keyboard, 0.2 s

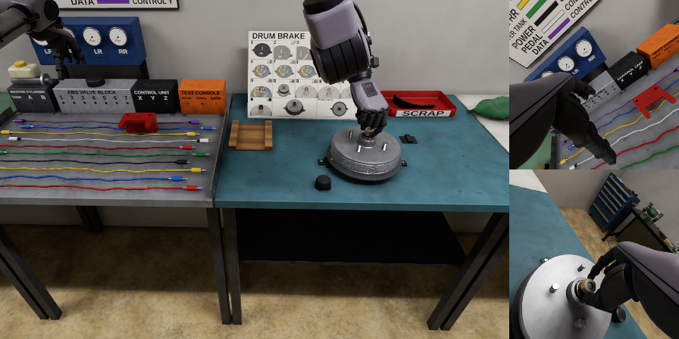R 315 511 814, 0 100 0, 44 0 -90, 12, tips 14 28 124, 22 64 125, 5 45 62, -12 43 56, -28 40 51. L -526 374 937, 0 100 0, -3 0 -100, 96, tips 15 12 123, 26 -105 124, 5 -106 125, -16 -106 122, -40 -102 103. Base. Camera 635, -1 63 78, 100 1 0

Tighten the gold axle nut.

R> d1 s1 q8 thumb 0 -1 0
